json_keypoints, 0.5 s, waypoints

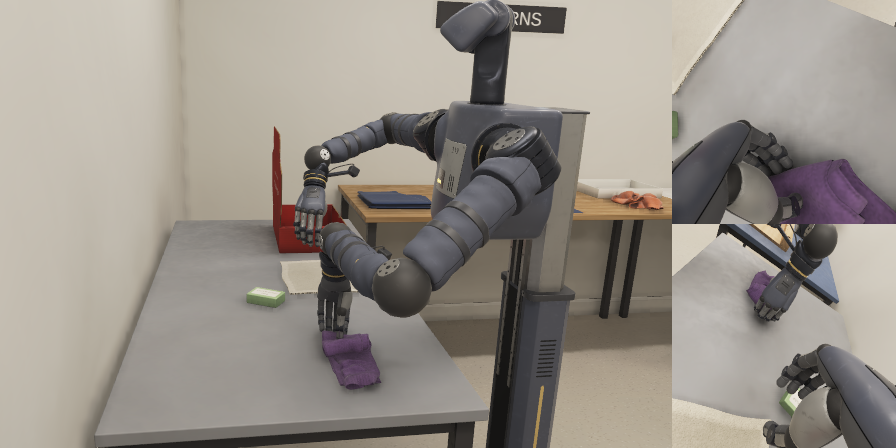R 366 -280 153, 0 0 -100, 26 97 0, 40, tips 15 19 124, 21 74 125, 4 75 126, -13 75 121, -28 76 110. L 353 28 22, 9 40 -91, 21 89 41, 30, tips 15 -24 124, 21 -68 125, 4 -69 125, -12 -70 121, -28 -71 109. Base. Camera 581 1211 586, -17 -95 -25, -99 17 3
{"right": {"points": [366.2, -280.3, 272.7, 358.4, -309.2, 152.6, 374.1, -251.0, 152.7], "thumb": [15.3, 19.0, 124.3], "index": [21.2, 74.1, 125.3], "middle": [3.7, 74.7, 125.5], "ring": [-12.6, 74.7, 121.3], "little": [-27.9, 76.4, 109.5]}, "left": {"points": [341.4, -19.9, 131.7, 357.7, 49.7, 32.1, 347.4, 5.6, 12.0], "thumb": [14.8, -23.6, 124.4], "index": [20.7, -67.6, 125.3], "middle": [4.0, -68.7, 125.3], "ring": [-12.2, -70.3, 121.3], "little": [-27.8, -71.4, 109.2]}, "base": [0.0, 0.0, 0.000]}

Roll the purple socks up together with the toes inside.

{"right": {"points": [366.5, -280.0, 272.8, 358.7, -309.0, 152.8, 374.4, -250.6, 152.8], "thumb": [15.4, 18.9, 124.3], "index": [21.5, 74.1, 125.3], "ring": [-12.5, 74.6, 121.3], "little": [-27.7, 76.0, 109.3]}, "left": {"points": [343.6, -12.0, 127.6, 358.0, 50.1, 24.7, 351.2, 21.3, 11.5], "thumb": [14.8, -32.1, 124.5], "index": [20.7, -57.8, 125.4], "middle": [4.0, -59.3, 125.4], "ring": [-12.2, -62.9, 121.3], "little": [-27.9, -61.9, 109.3]}}
